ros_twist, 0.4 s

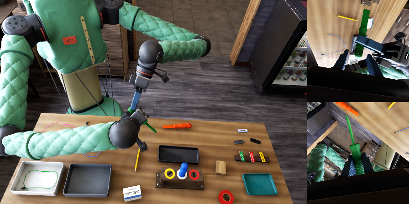R 761 23 250, -56 56 -61, -6 -76 -64, 24. L 729 23 294, 27 -52 -81, 71 -47 53, 50. Camera 1210 -227 949, -53 37 -76, 54 84 4

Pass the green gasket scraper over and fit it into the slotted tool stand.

right_twist: {linear: {x: 0.097, y: 0.015, z: -0.009}, angular: {x: 0.00, y: 0.46, z: -0.46}}
right_gripper: {position: 0.000}
left_twist: {linear: {x: -0.030, y: 0.138, z: 0.092}, angular: {x: 0.00, y: 0.00, z: 0.00}}
left_gripper: {position: 0.050}
